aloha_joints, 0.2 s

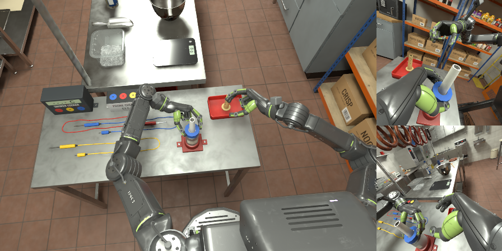R joints 55 44 -53 118 -126 49 -93, 498 -22 233, 1 83 -56, 100 -1 1, 47, tips 15 16 124, 24 77 125, 6 77 125, -10 40 66, -21 39 60. L joints 63 30 -56 55 123 -97 -25, 466 126 136, -76 -31 -57, -37 93 0, 50, tips 17 -14 125, 25 -78 125, 7 -79 125, -10 -42 56, -22 -42 51. Torso joints 453. Base. Camera 66 168 995, 44 -3 -90, -10 -99 -1
[1.094, 0.515, -0.986, 0.963, 2.145, -1.692, -0.441, 0.52, 0.017, -0.014, 0.125, 0.025, -0.078, 0.125, 0.007, -0.079, 0.125, -0.010, -0.042, 0.056, -0.022, -0.042, 0.051, 0.964, 0.764, -0.927, 2.052, -2.203, 0.857, -1.625, 0.49, 0.015, 0.016, 0.124, 0.024, 0.077, 0.125, 0.006, 0.077, 0.125, -0.010, 0.040, 0.066, -0.021, 0.039, 0.060, 0.453, 0.000, 0.000, 0.000]

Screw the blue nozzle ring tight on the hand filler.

[1.185, 0.369, -1.036, 0.722, 2.100, -1.896, -0.607, 0.36, 0.019, -0.058, 0.110, 0.022, -0.056, 0.120, 0.006, -0.057, 0.118, -0.011, -0.042, 0.056, -0.022, -0.042, 0.051, 0.964, 0.765, -0.926, 2.054, -2.204, 0.858, -1.624, 0.49, 0.016, 0.016, 0.124, 0.024, 0.078, 0.125, 0.006, 0.078, 0.126, -0.010, 0.040, 0.066, -0.021, 0.039, 0.060, 0.453, 0.000, 0.000, 0.000]
